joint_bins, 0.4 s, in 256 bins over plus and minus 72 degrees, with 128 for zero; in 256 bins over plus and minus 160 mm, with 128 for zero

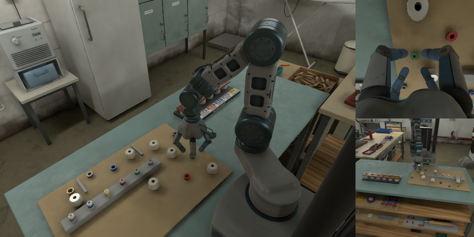R joints 34 -53 -3 147 0 37 -25, 404 -21 64, 0 0 -100, 72 70 0, 52, tips 0 -35 158, 35 0 157, 0 36 157, -35 0 157. Torso joints 578. Base. Camera -34 474 771, 56 -54 -64, -72 -69 -4

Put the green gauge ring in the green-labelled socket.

137 115 143 125 128 116 132 40 128 132 126 122 128 126 128 122 126 134 128 126 128 128 128 128
